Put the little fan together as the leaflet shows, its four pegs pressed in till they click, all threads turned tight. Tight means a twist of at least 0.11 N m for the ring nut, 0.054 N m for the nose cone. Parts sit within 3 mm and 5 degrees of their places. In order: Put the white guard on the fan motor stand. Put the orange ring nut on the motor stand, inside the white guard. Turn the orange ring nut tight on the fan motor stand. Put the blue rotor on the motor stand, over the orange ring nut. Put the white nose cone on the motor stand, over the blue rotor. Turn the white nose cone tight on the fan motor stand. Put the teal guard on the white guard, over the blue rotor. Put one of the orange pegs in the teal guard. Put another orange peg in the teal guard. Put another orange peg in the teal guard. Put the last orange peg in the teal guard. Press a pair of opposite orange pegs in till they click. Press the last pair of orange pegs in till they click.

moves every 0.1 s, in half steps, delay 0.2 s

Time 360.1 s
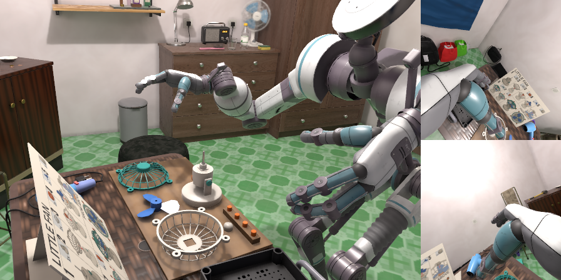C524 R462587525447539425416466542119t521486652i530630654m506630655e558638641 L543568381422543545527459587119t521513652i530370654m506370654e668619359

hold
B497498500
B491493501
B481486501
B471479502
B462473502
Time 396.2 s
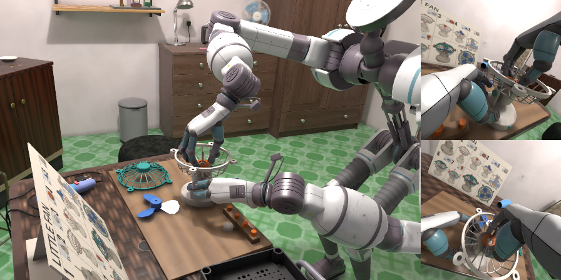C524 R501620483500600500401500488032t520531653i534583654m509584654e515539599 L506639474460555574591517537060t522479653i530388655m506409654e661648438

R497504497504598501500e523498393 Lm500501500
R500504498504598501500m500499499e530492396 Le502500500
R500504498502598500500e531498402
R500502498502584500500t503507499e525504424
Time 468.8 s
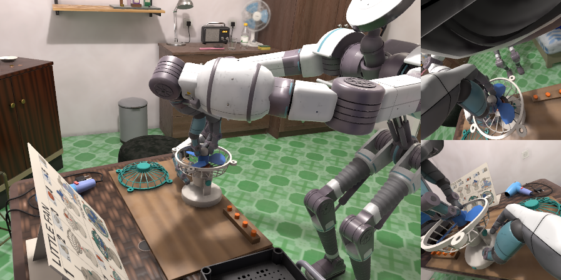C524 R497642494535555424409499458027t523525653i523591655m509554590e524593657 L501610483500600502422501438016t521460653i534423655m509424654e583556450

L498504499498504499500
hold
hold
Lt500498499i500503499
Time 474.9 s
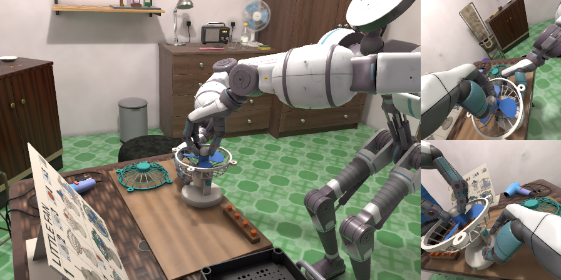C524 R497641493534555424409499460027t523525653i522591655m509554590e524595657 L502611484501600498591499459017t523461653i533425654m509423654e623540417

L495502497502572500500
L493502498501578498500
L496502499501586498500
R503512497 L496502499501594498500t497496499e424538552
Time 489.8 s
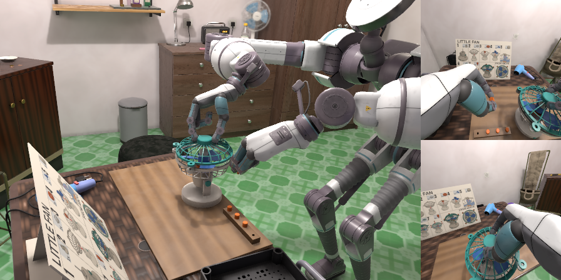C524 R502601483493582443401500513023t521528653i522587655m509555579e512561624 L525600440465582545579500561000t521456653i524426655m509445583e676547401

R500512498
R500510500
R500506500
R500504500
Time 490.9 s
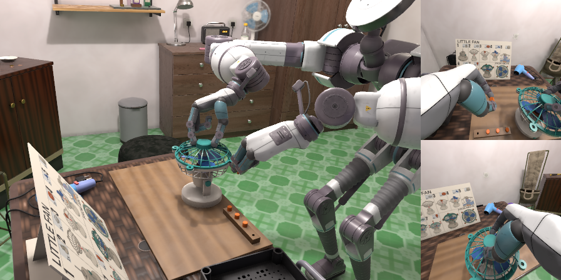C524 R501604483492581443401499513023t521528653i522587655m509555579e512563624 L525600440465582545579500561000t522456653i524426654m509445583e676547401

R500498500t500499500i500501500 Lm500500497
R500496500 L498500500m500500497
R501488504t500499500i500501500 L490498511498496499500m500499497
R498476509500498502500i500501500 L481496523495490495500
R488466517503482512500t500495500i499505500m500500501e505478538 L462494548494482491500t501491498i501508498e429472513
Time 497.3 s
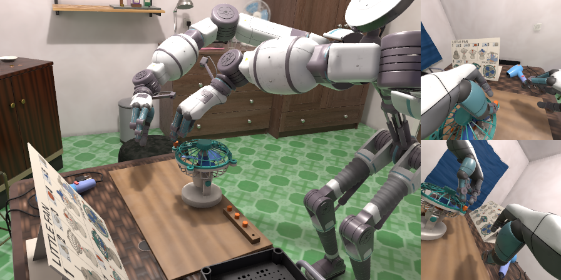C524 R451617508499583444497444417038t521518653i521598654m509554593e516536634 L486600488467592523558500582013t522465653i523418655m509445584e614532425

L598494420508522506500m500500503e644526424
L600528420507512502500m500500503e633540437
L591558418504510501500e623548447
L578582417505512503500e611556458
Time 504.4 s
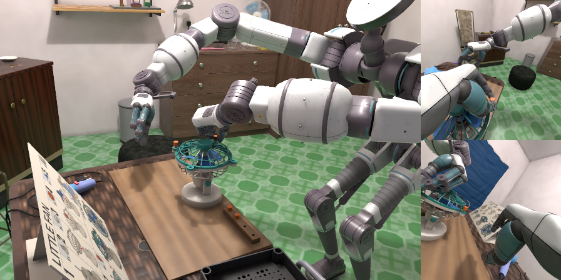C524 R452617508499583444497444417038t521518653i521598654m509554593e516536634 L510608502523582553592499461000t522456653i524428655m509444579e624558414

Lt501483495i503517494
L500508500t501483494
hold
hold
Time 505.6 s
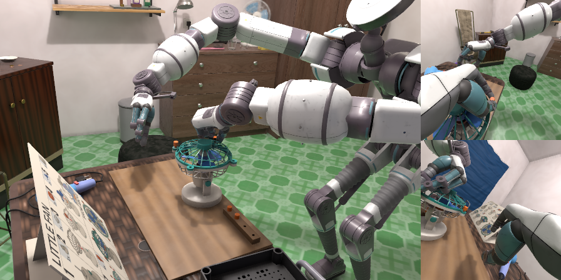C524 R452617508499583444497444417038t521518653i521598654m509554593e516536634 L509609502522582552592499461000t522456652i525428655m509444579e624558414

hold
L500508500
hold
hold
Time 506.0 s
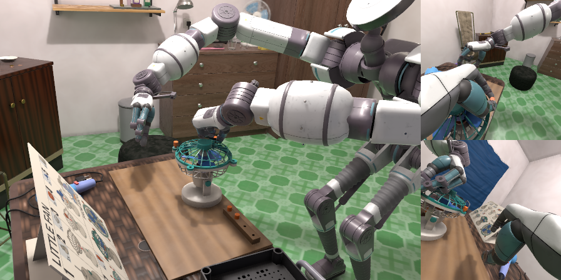C524 R452617508499583444498444417038t521518653i521598654m509554593e516536634 L509609502521582552592501462000t522456652i525428655m509444579e624558414

L500504500t501488496i502513495
L500502500t500496499i500505499
L500500500t500501500i500499500
L500496500
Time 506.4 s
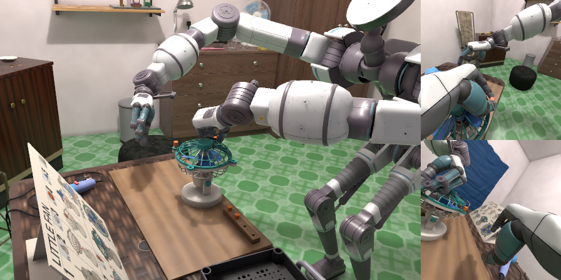C524 R452617508499583444497444417038t521518653i521598654m509554593e516536634 L509609502521582552592500462000t522456653i524428655m509444579e624558414

L501486498i500499500
L502472491500496500500t500501500e511478495
L513448476496480501500t501503500i500498500e539440484
L526432455492462502500t500507500i499493500m500502503
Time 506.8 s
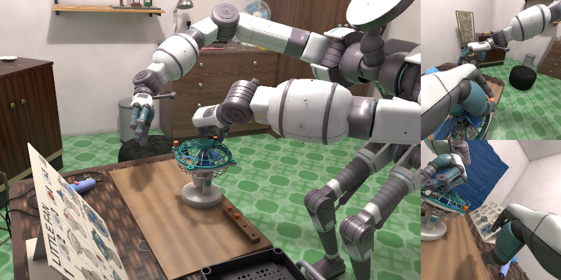C524 R451617508499583444497444417038t521518653i521598654m509554593e516536634 L510606501520582553593500464003t522458653i524426655m509444579e625557414

L539434423492454502500t499507500i499493500m500500505
L547458396494456501500i499495500m500502509e613446464
L542496378498466500500m500502506e605478468
L535528376498476500500m500502505e592510471
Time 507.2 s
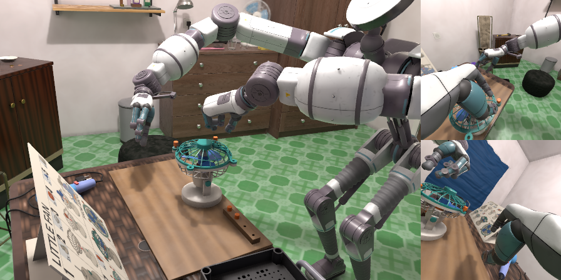C524 R452617508499583444498444417038t521518653i521598654m509554593e516536634 L516595488505585552600500490012t522465653i523419655m509445584e643542408

L532568387500476500500m500501504e575528478
L530586402500470500500t500501501m500500503
L531608418502464500500m499499502
L528612431502458501500m499499502e549518488
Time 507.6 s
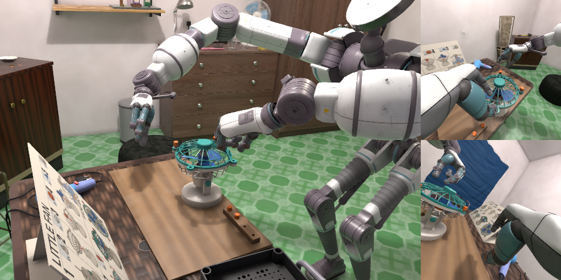C524 R451617508499583444497444417038t521518653i521598654m509554593e516536634 L522606465495585552600500510013t521466653i523418655m509448590e660545403

Re500498498 L527614444504458501500e539520492
Re500498498 L522604454505462503500m500499502e529530493
L516590465504472501500
L509574479504480501500
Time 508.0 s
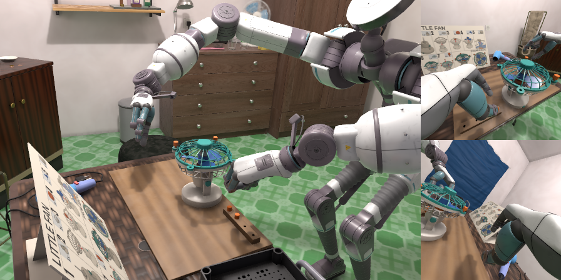C524 R452617508499583444497444417038t521518653i521598654m509554593e516536634 L527630451477583551592500540014t521466654i523418655m508446592e669551401

L501558496502488501500
L496550507500494500500
L493536512
L494524510e486510501
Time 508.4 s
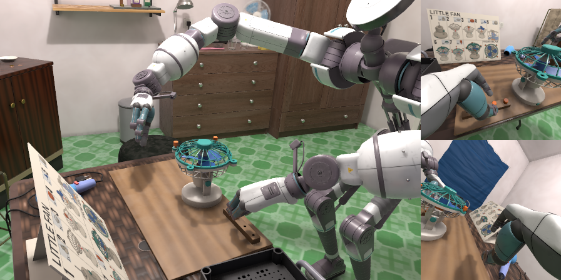C524 R452617508499583444497444417038t521518653i521598654m509554593e516536634 L527642450474582551589500546014t521466654i523418655m508446593e669559400

L497512505
hold
hold
hold
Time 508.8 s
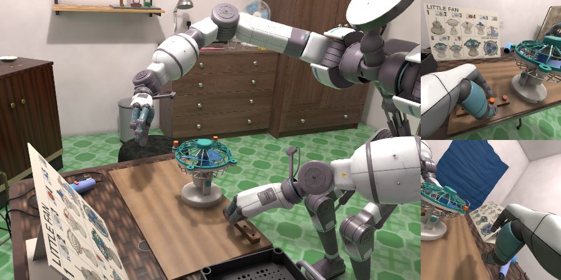C524 R452617508499583444497444417038t521518653i521598654m509554593e516536634 L527644451474582551589500546014t521466654i523418655m508446593e667561401

hold
Lt500495500i500504500
L502500500t500494500i500505500
Lt500494500i501505500
Lt500494500i501506500
Lt500495500i501505500
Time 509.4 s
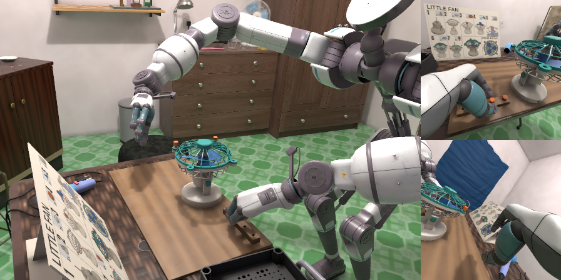C524 R452617508499583444497444417038t521518653i521598654m509554593e516536634 L527644451474582551589500546006t522461654i523422655m508446593e668561401

Lt500497499i500502499
L500500500t500495498i500504498m500500498
L500498500m500500496
L500492500t500492498i501507499
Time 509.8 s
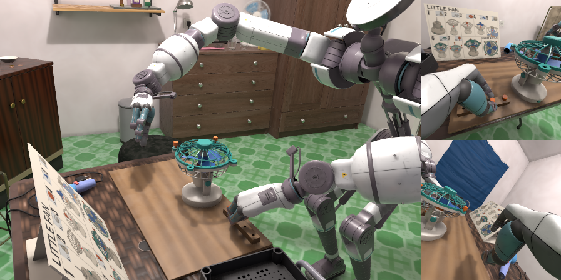C524 R452617508499583444497444417038t521518653i521598654m509554593e516536634 L527644451474582551589500546001t522458653i524427654m508446592e668561401

L498482500t500491498i501507499m500500496
L494466501498504500500i501508498m500500496
L488452503498510499500m500500496
L477444506496520499500t501491498i501509497m500500496
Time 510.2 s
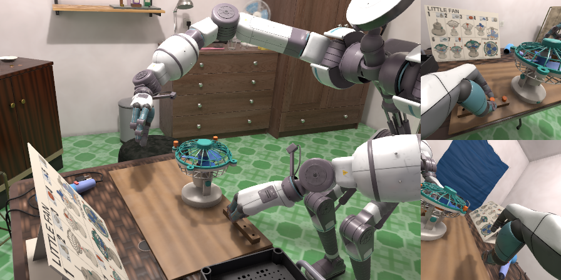C524 R452617508499583444497444417038t521518653i521598654m509554593e516536634 L527639451474582551589500545000t521456653i524427655m509446586e668559401

L467438506496528499500t501492498i501508498m500500496e463456509
L458434506493532498500m500500496e461484508
L449428508495536497500i501507498m500500496e454516507
L443428512497540497500t501493498i501506498m500499497e440530508
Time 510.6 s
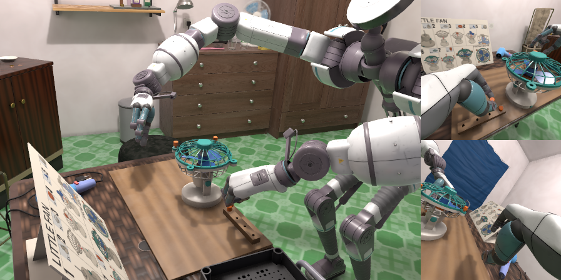C524 R451616508499582443498443418038t521518653i521598654m509554593e516535634 L521628452483584551596501530000t521457653i524427655m509446582e662551402

L425414512500542500500i501507498
L415418515500542500500t501492498m500499499
L405420517502544500500t501491497i501509497
L408432520504548499500t502490497i502510497e361514555
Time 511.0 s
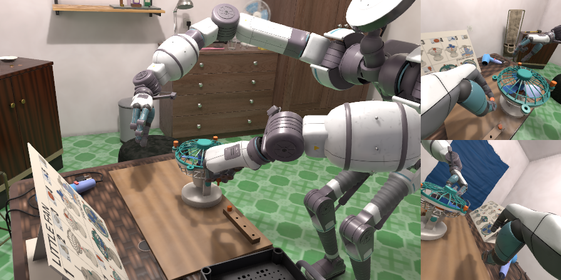C524 R452617508499583444497444417038t521518653i521598654m509554593e516536634 L507612455500585553600500501000t521457653i524427655m509444579e646556405

L427460522506550499500t502489496i502511496e371520561
L450490525508548500500t502486495i502514495e391528560
L475514516506532501500t502484495i503515494
L491518506504514499500t502482494i503517494
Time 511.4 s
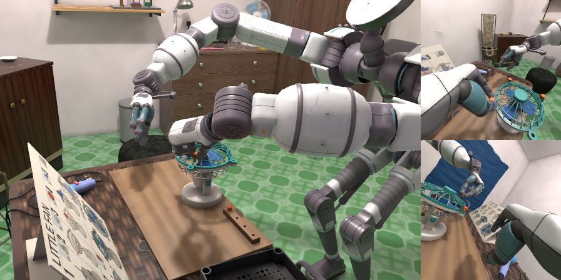C524 R451617508499583444497444417038t521518653i521598654m509554593e516536634 L493602459519583553594500467000t522456653i524428655m509444579e620560416

L500512498i503516494
L502504500500500500500t502488497i501511497
Lt501493498i500507498
hold
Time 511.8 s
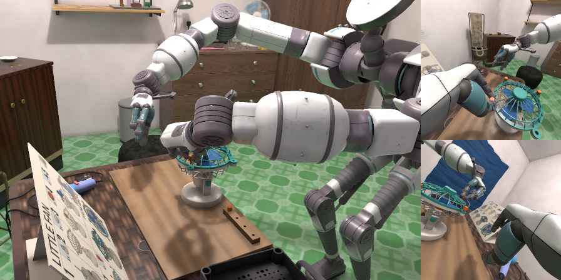C524 R452617508499583444498444417038t521518653i521598654m509554593e516536634 L492605460522582553592500461000t521456653i525428655m509444579e616563419

hold
hold
L500504498
L500506498499500502500
L500510500
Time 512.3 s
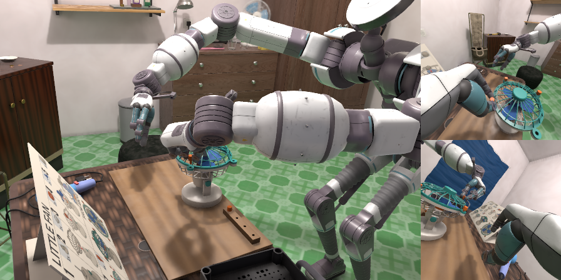C524 R452617508499583444497444417038t521518653i521598654m509554593e516536634 L492605460522582553592500461001t521457653i524427655m509444579e616563419

L500512500
L500514500
L498512500
L498510500
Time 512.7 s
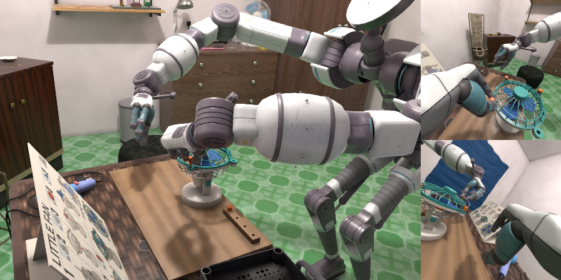C524 R452617508499583444497444417038t521518653i521598654m509554593e516536634 L492607460521582553592501461001t521457653i524427655m509444579e616564419

L500508500
L500508500t501490498i501509497
L500510498t501488497i502511496
L500512498t501486496i502513496
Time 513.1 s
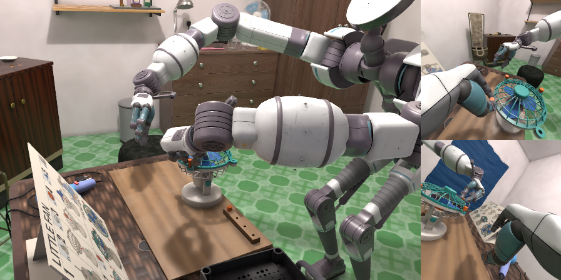C524 R452617508499583444497444417038t521518653i521598654m509554593e516536634 L492608460521582553592501461000t522457653i524428655m509444579e616565419

L500512500t501484495i502514495
L500512500t501483494i502516494
Lt501482494i503517494
hold
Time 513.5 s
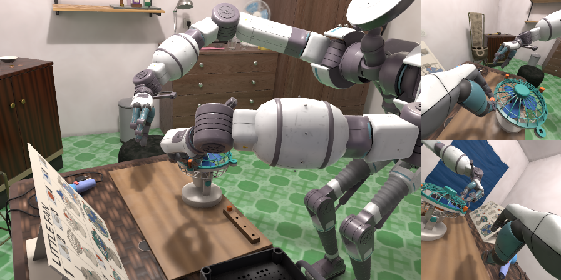C524 R452617508499583444497444417038t521518653i521598654m509554593e516536634 L492609460521582553592501461000t522456653i524428654m509444579e616566419

hold
hold
L500504500t500491497i501509497
L500502500t499500500i499500500
L500502498t500501500i500499500
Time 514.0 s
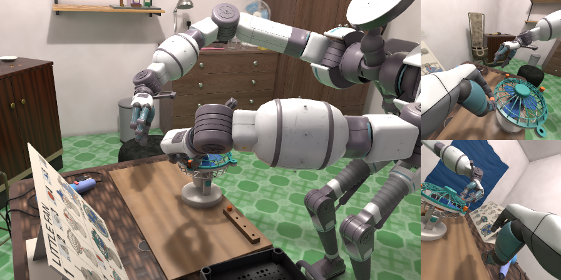C524 R452617508499583444497444417038t521518653i521598654m509554593e516536634 L492609460521582553592501461001t522457653i524427655m509444579e616566419

L500498498
L499488496t500501500i500499500
L501478494498496500500e507480494
L508472484496476501500t500505500i499496500m500500501e545466473
L521474476492456502500t500508500i499492500m500499504e585454452
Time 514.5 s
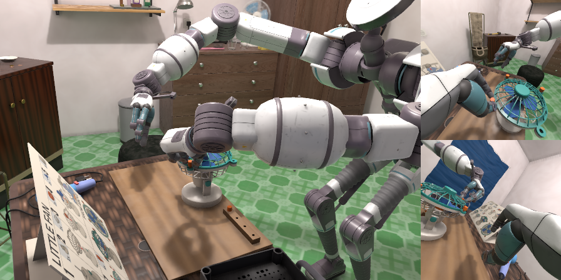C524 R451617508499583444497444417038t521518653i521598654m509554593e516536634 L492607459520583553593501464003t522459653i524426655m509444579e616564419

L535486467492442502500i499493500m500502508e608452445
L546510468495440503500t499504500m500501505e615452449
L561548481499444502500m500501508
L576580500500452502500m500500507
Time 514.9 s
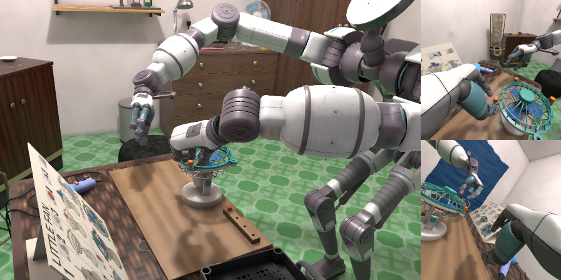C524 R452617508499583444498444417038t521518653i521598654m509554593e516536634 L498606453498585552600501502014t522466653i523418655m509445586e635555409

L579588510504460501500
L571578511504468501500e564478484
L565572513504470501500m500500501
L563572513504472501500
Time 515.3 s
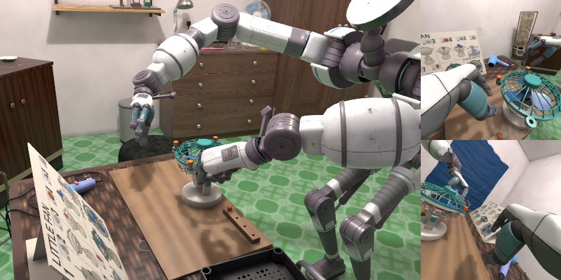C524 R452617508499583444498444417038t521518653i521598654m509554593e516536634 L513623454484584551596501529014t521466653i523418655m509446592e653550404

L559570512506474501500
L542562512506480499500
L526554512504486499500
L507546513502492500500e501534498
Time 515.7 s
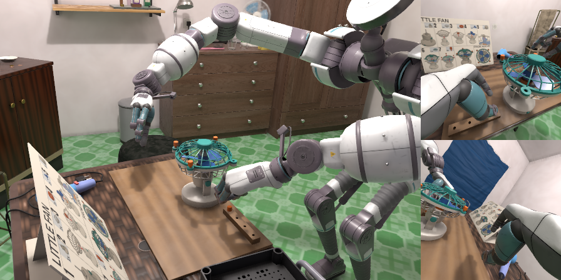C524 R452617508499583444498444417038t521518653i521598654m509554593e516536634 L523636457475582551590500544014t521467653i523418655m509446592e662556401

L498540515
L493530512
L495518505
hold
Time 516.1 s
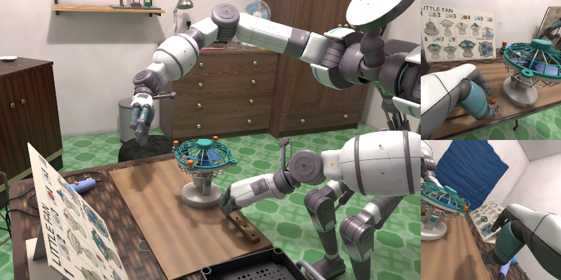C524 R451617508499583444497444417038t521518653i521598654m509554593e516536634 L523643460474582551589499546014t521467653i523418655m509446592e661562401

L500502500
hold
hold
hold
hold
